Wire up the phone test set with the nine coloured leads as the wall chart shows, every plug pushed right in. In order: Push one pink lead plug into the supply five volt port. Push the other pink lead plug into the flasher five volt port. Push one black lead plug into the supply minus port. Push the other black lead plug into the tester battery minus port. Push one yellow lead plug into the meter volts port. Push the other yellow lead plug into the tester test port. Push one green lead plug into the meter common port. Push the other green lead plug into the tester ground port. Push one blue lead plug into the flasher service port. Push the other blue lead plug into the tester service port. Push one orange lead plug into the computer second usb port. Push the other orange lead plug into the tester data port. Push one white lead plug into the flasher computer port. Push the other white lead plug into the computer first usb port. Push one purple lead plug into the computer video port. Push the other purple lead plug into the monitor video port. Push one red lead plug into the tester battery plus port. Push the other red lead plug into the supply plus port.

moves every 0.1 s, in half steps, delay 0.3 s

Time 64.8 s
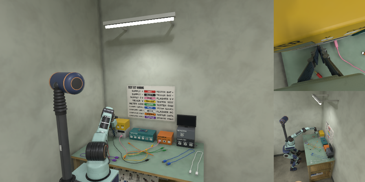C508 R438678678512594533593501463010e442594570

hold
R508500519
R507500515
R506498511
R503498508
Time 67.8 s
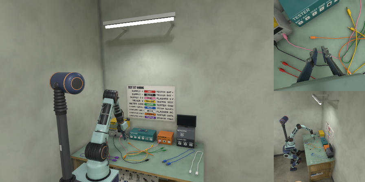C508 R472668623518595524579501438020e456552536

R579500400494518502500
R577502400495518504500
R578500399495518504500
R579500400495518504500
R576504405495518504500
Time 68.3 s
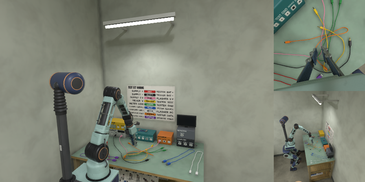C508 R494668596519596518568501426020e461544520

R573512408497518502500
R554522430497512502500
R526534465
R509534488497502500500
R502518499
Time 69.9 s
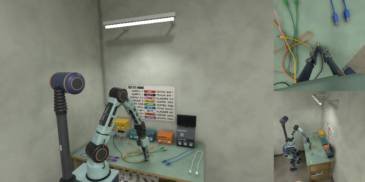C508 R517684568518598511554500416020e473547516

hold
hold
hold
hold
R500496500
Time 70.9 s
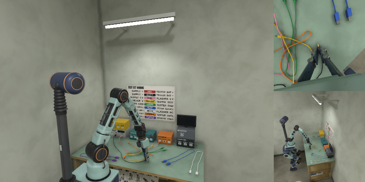C508 R517682568518598512554500416010e471545514

R458484599500476500500
R457500607500476500500
R454500610500474500500e515526549
R454498610503474500500
R456498606503474500500
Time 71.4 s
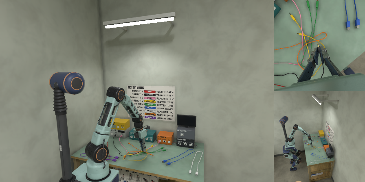C508 R510671584516598513565500424010e468545516

R454498607503474500500
R455498608502474499500
R455498608502474499500
R456498606502476499500
R460502605501476502500
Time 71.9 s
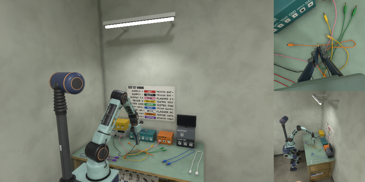C508 R497670613512598517581500441010e471553531

R466508603503478500500
R486526582503486500500
R501538563
R512536544
R513524533
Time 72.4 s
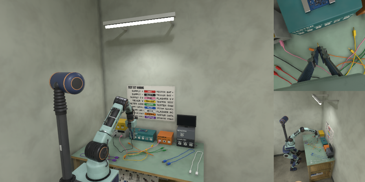C508 R486671642508598519592500461010e472569548

R508510519502500499500
R503504508
hold
hold
hold
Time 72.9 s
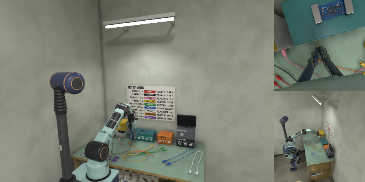C508 R488678654507598520593501463010e472582557

R504500502
R505500506
R506500508
R505500509
R504500512
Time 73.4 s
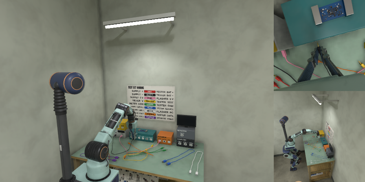C508 R488678654507598520593501463010e472582557

R504500512
R505500514
R508498514
R508498514
R508498517
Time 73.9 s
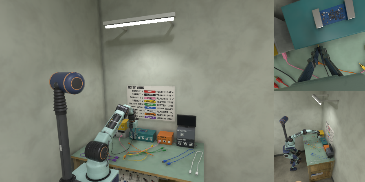C508 R489678657507598519593501463010e472585559

R508498514
R509498518
R510498520
R510498523
R509498518
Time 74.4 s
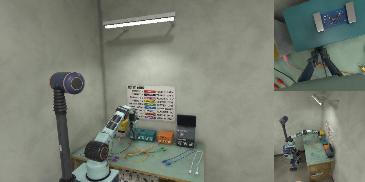C508 R490678658506598518593501463010e472589561

hold
R509498515
R507498512
R505498506
R504498502
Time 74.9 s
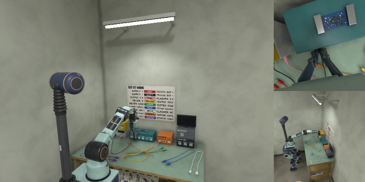C508 R490678659506598517593501463010e471592563

R502498499
R503498498
hold
hold
R502498499500500500510
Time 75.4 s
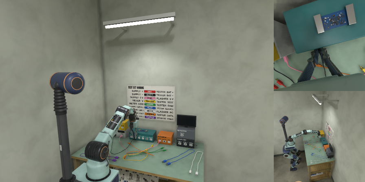C508 R490679659507598520593501463010e472589561

hold
hold
hold
R497490492
R492470481
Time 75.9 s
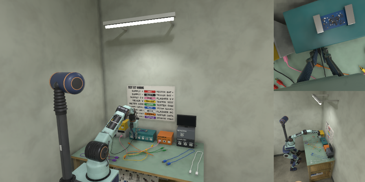C508 R491678659507598520593501463020e472588561

R506454462502502499500e512442463
R536450442503504498500
R569462429508508497500
R594480429510510497500
R608496431510510497500
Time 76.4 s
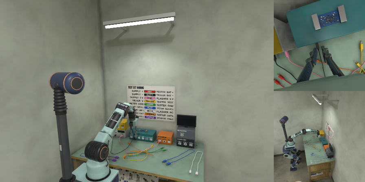C508 R491672653508597521593500463020e473581557

R612502433509510495500
R606504435511510494500
R603510437511510494500
R578522454508508497500
R540534476
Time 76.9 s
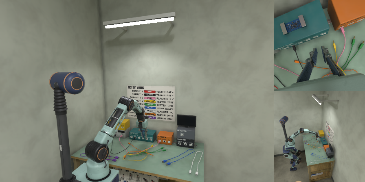C508 R518668634514594529589500455020e482566539

R509534495
R500518500
R500506500
hold
hold
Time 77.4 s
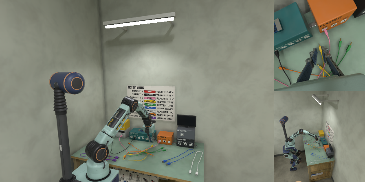C508 R531675626518593533587501451020e488566534

hold
R500522500e508510504
R500542500502498499500e513518507
R502544499
R502532499
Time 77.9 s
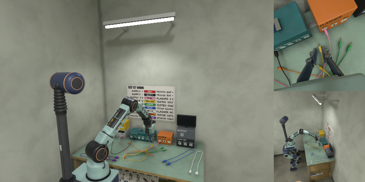C508 R531675626518593533587501451020e488566534

R500516500500500500500
R500506500500500500480
hold
hold
hold
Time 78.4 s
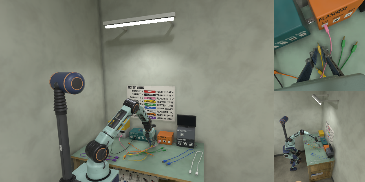C508 R532684626518592534587501451020e490570536

hold
hold
R500496500
R500478500
R499454498
R496422495
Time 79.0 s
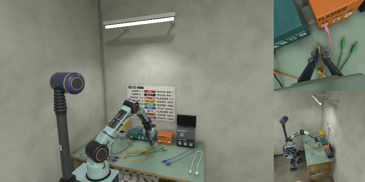C508 R532684626518592534587501451010e490570536

R494398492498502501500
R492380486
R489372483500502500500
R488368479500504500500
R487372477
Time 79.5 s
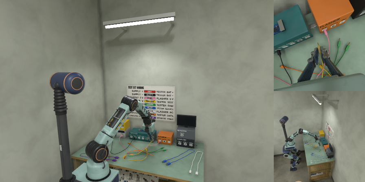C508 R531665625518592533587501451010e485559528

R487368477498502501500
R488366479500504500500
R488368481e474474470
R488368481500502500500e479480476
R490370480500504500500e479486483
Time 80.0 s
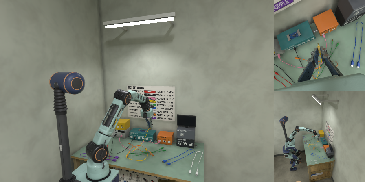C508 R527629619519592533586501449010e475548517

R488370481502504499500e481490489
R489368483503504498500
R492370483505502496500
R493374485508502494500
R493378488512502493500
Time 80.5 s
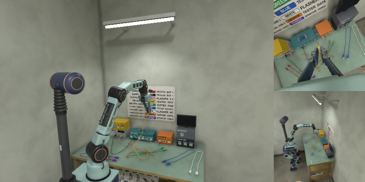C508 R524597614521592534584500446010e470544512

R493382491515502491500
R497386492520502487500
R498390494523500484500
R496392495525500483500
R498396497526500482500
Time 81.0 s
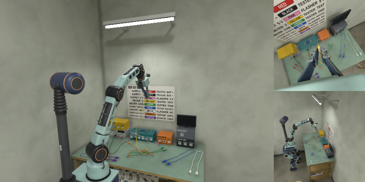C508 R522563610527587541583501445010e466542511

R498400497528500481500
R498402497529500482500
R499404498529500482500
R499404498528500481500
R499406498526500482500
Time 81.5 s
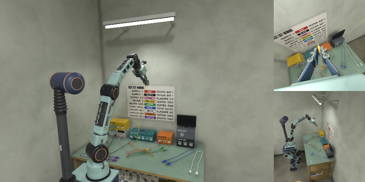C508 R521531608541567562583500445010e458538503

R497408500526500482500
R500410500526500482500
R499412498528500483500
R499412498528500483500
R499414498526500482500
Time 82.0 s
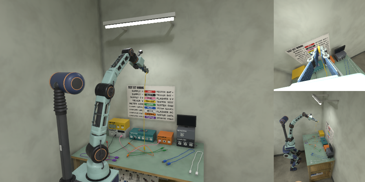C508 R520506607550543575583500445010e453536499

R500418500525500483500
R500430500520500487500
R498450501515500491500
R500476503
R500490500503500498500
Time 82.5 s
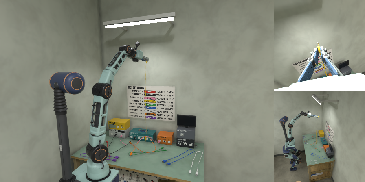C508 R520483607554516582583501445010e451536497

R500498500
hold
hold
hold
hold
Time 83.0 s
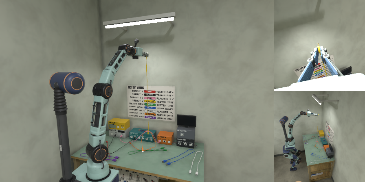C508 R520479607555510583583501445010e451536497

hold
hold
hold
hold
hold
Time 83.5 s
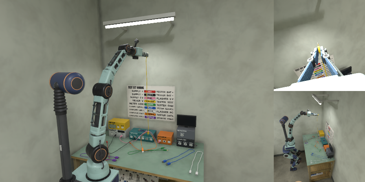C508 R520479607555510583583501445010e451536497

hold
hold
hold
R498542501
R498584501
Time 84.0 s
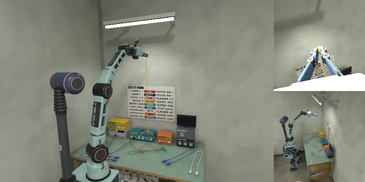C508 R520479607555510583583501445010e451536497

R500596497
R502534496
R503456500
R498408501
R501452502
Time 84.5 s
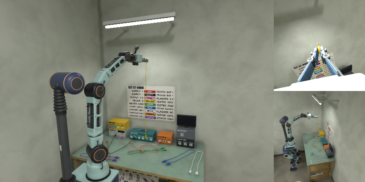C508 R519494608555509583584500445010e440534488

R503534500
R499584498
R499560496
R502486499
R500422500
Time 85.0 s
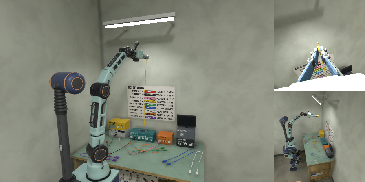C508 R520486608554511583584501445010e446535493

R499410498
R503448500
hold
hold
hold
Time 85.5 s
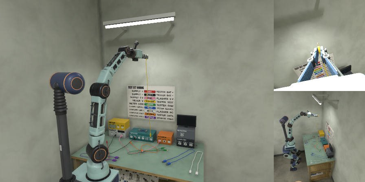C508 R520481607555512583583501445010e450535496

hold
hold
hold
hold
hold
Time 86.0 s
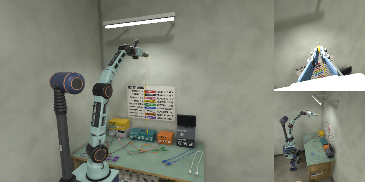C508 R520479607555510583583501445010e451536497

hold
hold
hold
hold
hold
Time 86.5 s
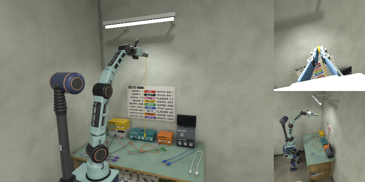C508 R520479607555510583583501445010e451536497

hold
hold
hold
hold
hold
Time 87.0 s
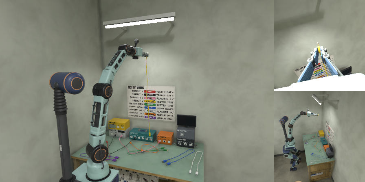C508 R520479607555510583583501445010e451536497

hold
hold
hold
hold
hold
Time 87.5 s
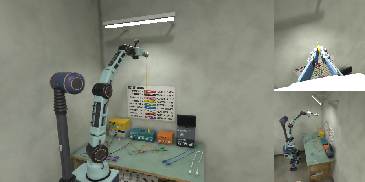C508 R520479607555510583583501445010e451536497

hold
hold
hold
hold
hold
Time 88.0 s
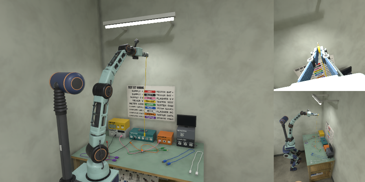C508 R520479607555510583583501445010e451536497

hold
hold
hold
hold
hold
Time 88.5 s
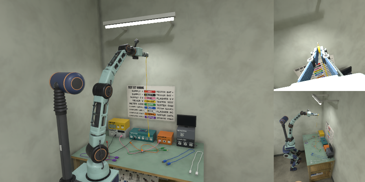C508 R520479607555510583583501445010e451536497

hold
hold
hold
hold
hold
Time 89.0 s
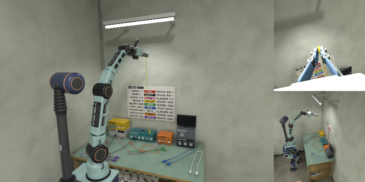C508 R520479607555510583583501445010e451536497

hold
hold
hold
hold
hold
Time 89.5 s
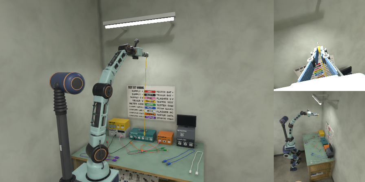C508 R520479607555510583583501445010e451536497

hold
hold
hold
hold
hold
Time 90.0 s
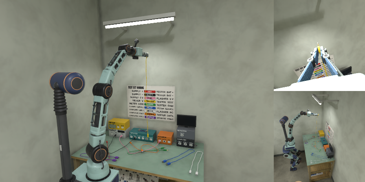C508 R520479607555510583583501445010e451536497

hold
hold
hold
hold
hold
